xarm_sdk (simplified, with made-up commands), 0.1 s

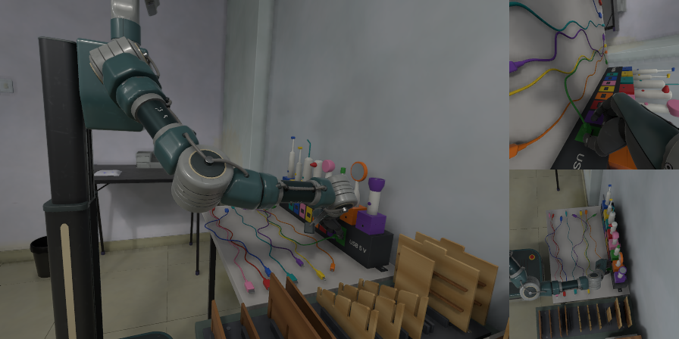R 638 -259 56, 65 7 -76, -11 99 0, 15, tips 16 26 124, 16 68 126, 7 43 68, -10 41 60, -22 40 54. Base. Camera 152 -821 355, 35 92 -17, 94 -34 6
arm.set_servo_cartesian([638.3, -259.3, 56.4, -179.7, 40.8, -173.7])
arm.set_gripper_position(132)
arm.move_thumb(16.4, 25.6, 124.2)
arm.move_index(15.8, 67.8, 125.6)
arm.move_middle(6.5, 43.2, 67.8)
arm.move_ring(-9.7, 41.2, 60.2)
arm.move_little(-22.0, 40.5, 53.6)
base.move(0.0, 0.0, 0.0)

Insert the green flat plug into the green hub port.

arm.set_servo_cartesian([621.3, -255.4, 70.9, -181.1, 38.8, -175.6])
arm.set_gripper_position(148)
arm.move_thumb(14.5, 23.9, 124.1)
arm.move_index(15.7, 68.3, 125.6)
arm.move_middle(6.5, 43.4, 73.2)
arm.move_ring(-9.8, 41.3, 62.0)
arm.move_little(-20.9, 39.3, 57.4)
base.move(-0.1, 0.1, 0.0)
